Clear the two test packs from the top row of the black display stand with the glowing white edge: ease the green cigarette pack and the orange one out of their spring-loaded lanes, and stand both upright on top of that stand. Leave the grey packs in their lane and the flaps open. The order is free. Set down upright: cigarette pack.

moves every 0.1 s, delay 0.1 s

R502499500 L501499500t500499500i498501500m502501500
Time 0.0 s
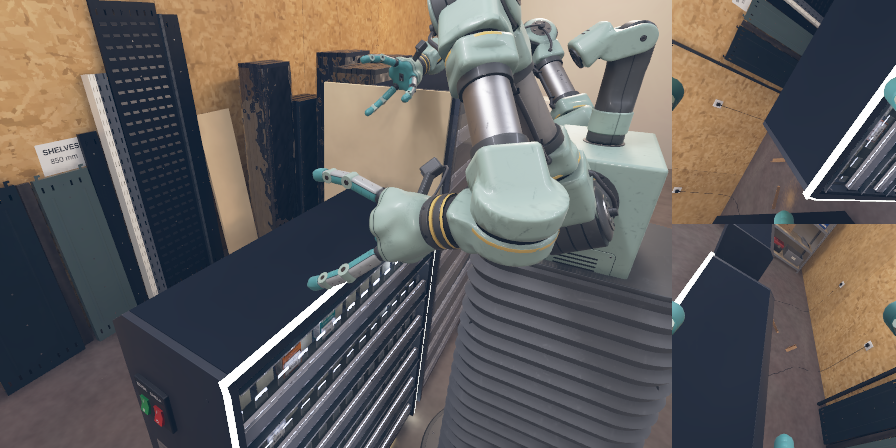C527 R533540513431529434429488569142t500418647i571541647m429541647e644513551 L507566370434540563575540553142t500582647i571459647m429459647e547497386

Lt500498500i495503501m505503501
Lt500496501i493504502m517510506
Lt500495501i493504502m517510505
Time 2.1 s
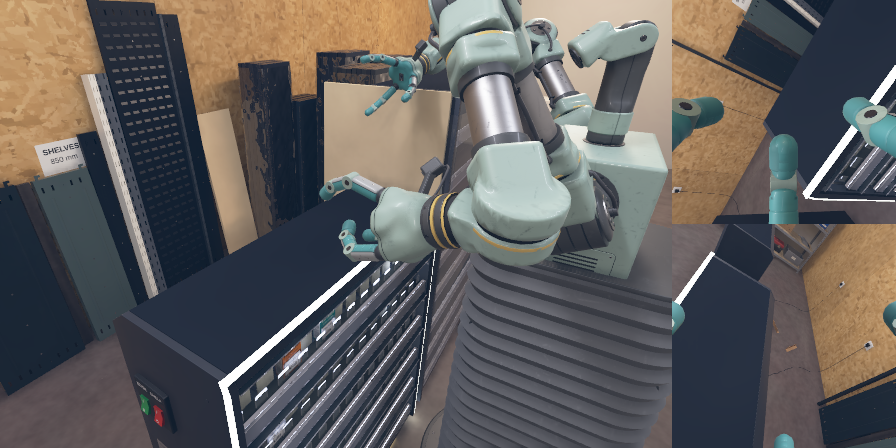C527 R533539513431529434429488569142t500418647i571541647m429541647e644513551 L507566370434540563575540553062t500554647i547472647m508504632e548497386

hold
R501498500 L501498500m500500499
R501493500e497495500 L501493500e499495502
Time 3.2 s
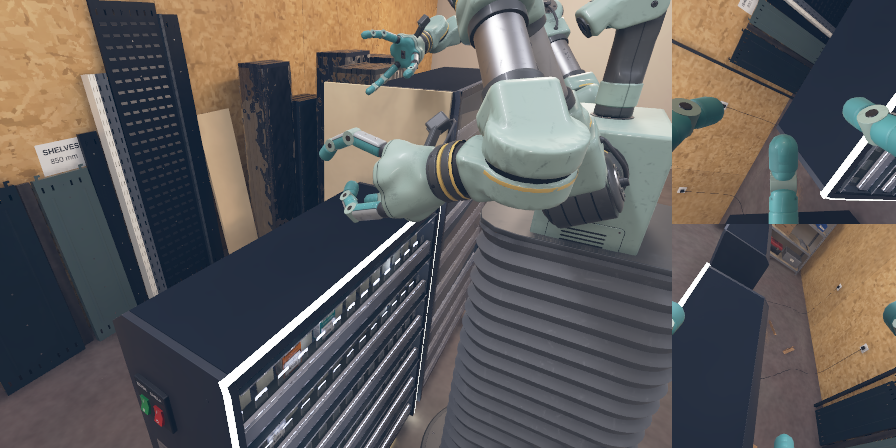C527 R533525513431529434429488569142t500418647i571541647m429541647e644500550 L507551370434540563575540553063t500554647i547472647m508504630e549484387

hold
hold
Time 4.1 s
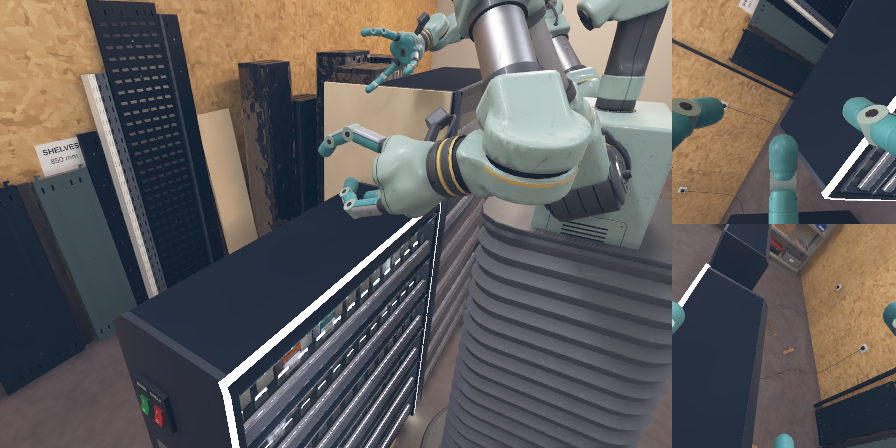C527 R533525513431529434429488569142t500418647i571541647m429541647e644498551 L507551370433540563574540554063t500554647i547472647m508504630e547482386

L496503491498494499500e488508509
L495503489498493499500e486510509
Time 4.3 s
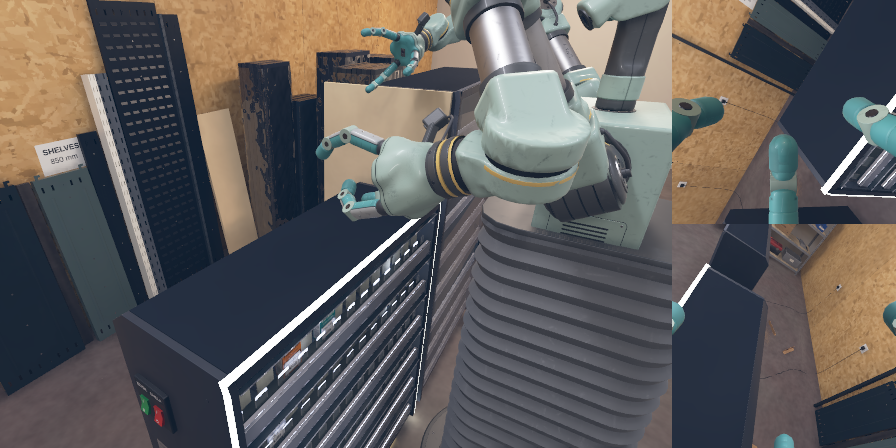C527 R533525513431529434429488569142t500418647i571541647m429541647e644498551 L506552368432541560573540555063t500554647i547472647m508504630e546483387

L494504487497492498500e484511511
L494504486497491498500e482513512
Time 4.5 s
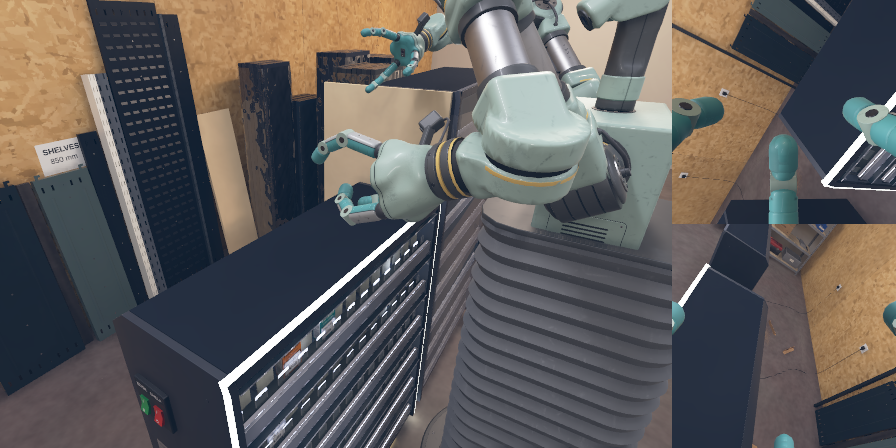C527 R533525513431529434429488569142t500418647i571541647m429541647e644498551 L505552367430542558572540557063t500554647i547472647m508504630e545484388

L493505484496490498500e480516513
L492505481495489498500e479518513
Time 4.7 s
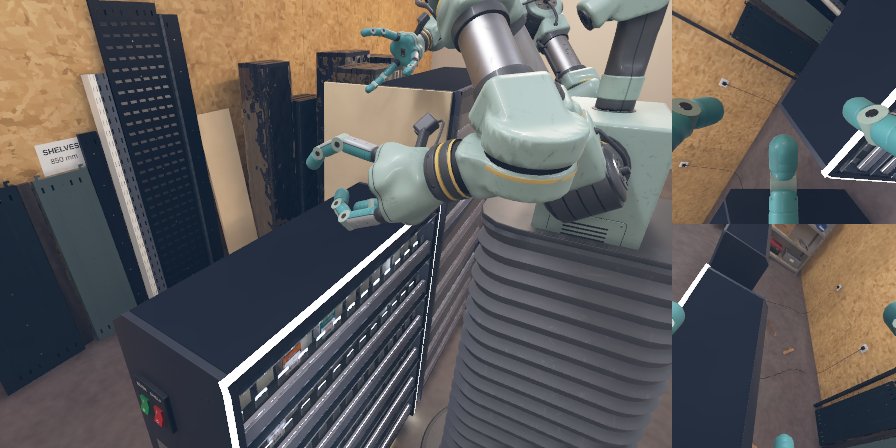C527 R533525513431529434429488569142t500418647i571541647m429541647e644498551 L504553365428544553569540560063t500554647i547472647m508504630e542486389

L491506479494489498500e477521514
L491505477493488498500e476523515
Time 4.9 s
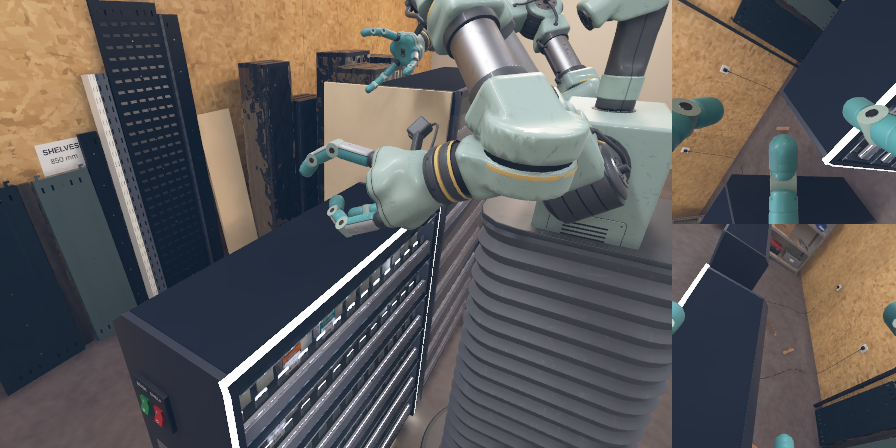C527 R533525513431529434429488569142t500418647i571541647m429541647e644498551 L502554362426547548566541563063t500554647i547472647m508504630e539488391

L491505476492487499500e474527516
L491504475491487499500e474529517
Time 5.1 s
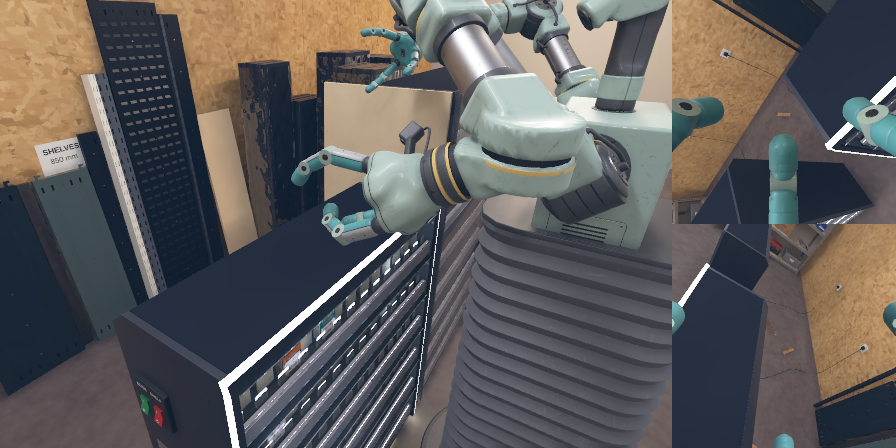C527 R533525513431529434429488569142t500418647i571541647m429541647e644498551 L500556358423549541562542566063t500554647i547472647m508504630e535492393

L491503473490486500500e473533517
L491501473488487500500e473536517
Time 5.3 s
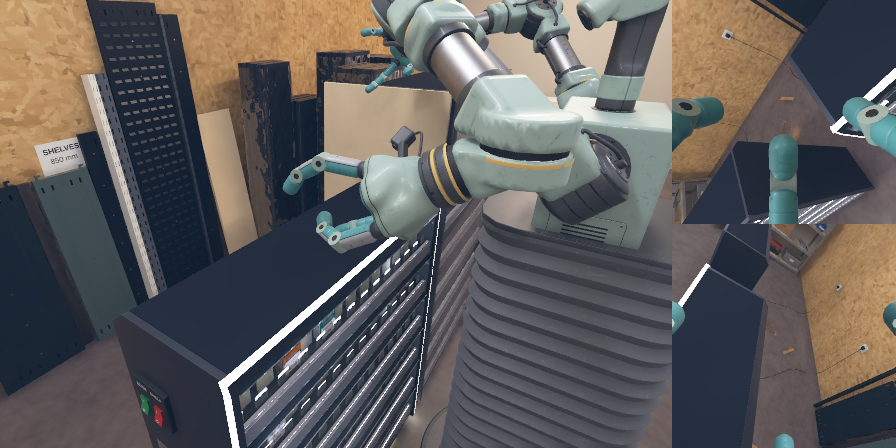C527 R533525513431529434429488569142t500418647i571541647m429541647e644498551 L499557353421552533558545568063t500554647i547472647m508504630e531496395

L491499473487487501500e472540518
L491497473485488501500e472543518
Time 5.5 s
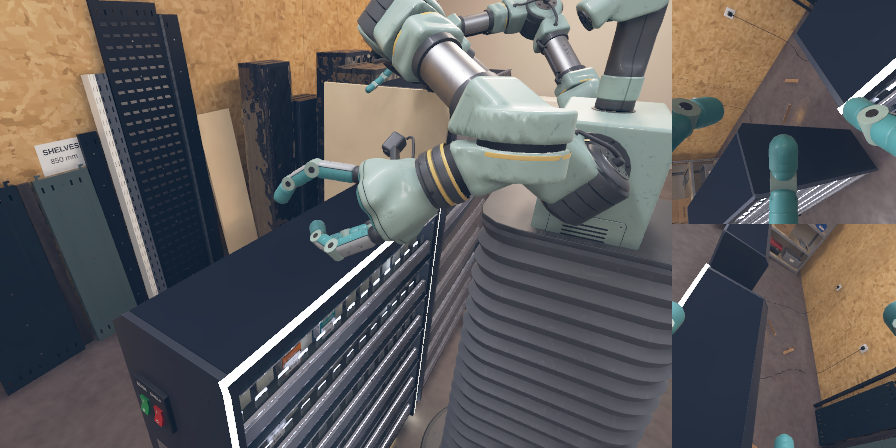C527 R533525513431529434429488569142t500418647i571541647m429541647e644498551 L497557349419554523553550569063t500554647i547472647m508504630e527501397

L490496474484488502500e473547517
L490494476483489502500e474551516
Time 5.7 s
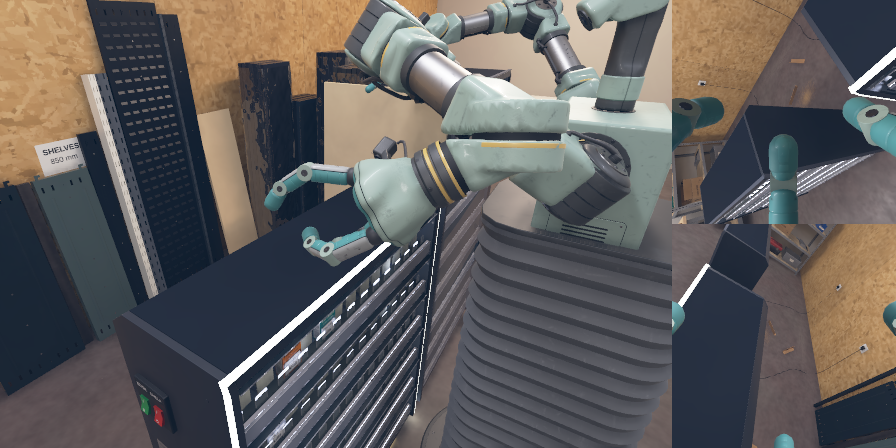C527 R533524513431529434429488569142t500418647i571541647m429541647e644498551 L495557344417555513548556568063t500554647i547472647m508504630e523507400

L489491479482491503500e476554516
L488489482480493503500e478558514
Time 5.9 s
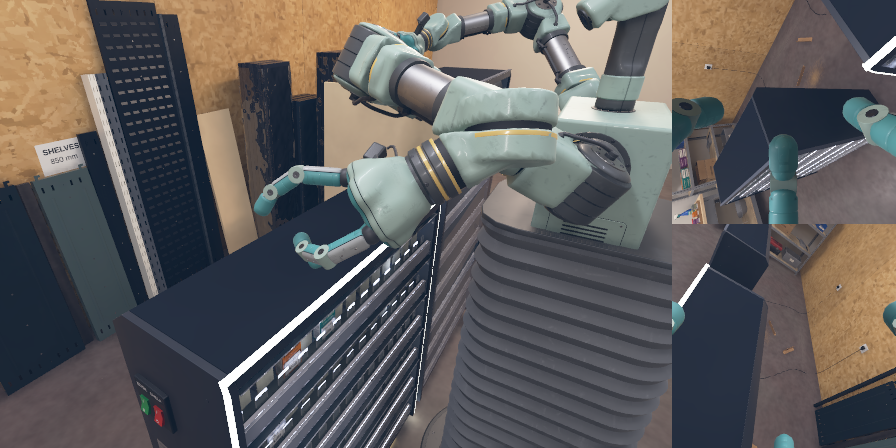C527 R533525513431529434429488569142t500418647i571541647m429541647e644497551 L493556340416555503543563565063t500554647i547472647m508504630e519515402

L487488486479495503500e480561513
L485487491478497503500e482565512
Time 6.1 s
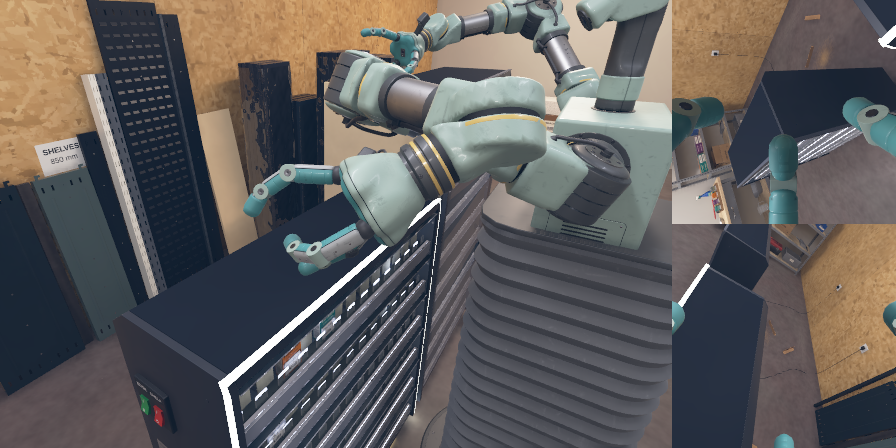C527 R533525513431529434429488569142t500418647i571541647m429541647e644498551 L491554337416553494540570559063t500554647i547472647m508504630e515523404

L483487497477499503500e485569510
L481488503476501502500e489571508
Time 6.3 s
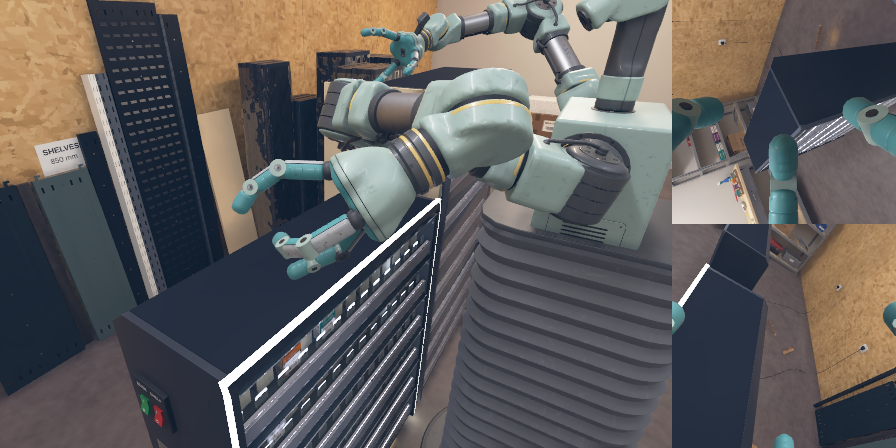C527 R533524513431529434429488569142t500418647i571541647m429541647e644498551 L488552335415551486538577551063t500554647i547472647m508504630e512533405

L479489510476504502500e492573506
L477492517476507501500e497573502
